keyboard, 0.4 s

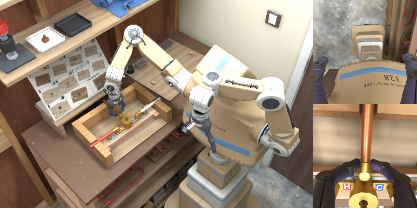R -265 1351 1179, -1 100 4, 73 -2 68, 12, tips 0 -14 145, 0 15 146. L 117 1050 771, 0 100 0, -72 0 70, 126, tips 0 75 146, 0 -74 147. Base. Camera 1446, -3 74 68, 100 4 0

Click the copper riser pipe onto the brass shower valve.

R> z9 thumb 0 -29 12 index 0 40 20
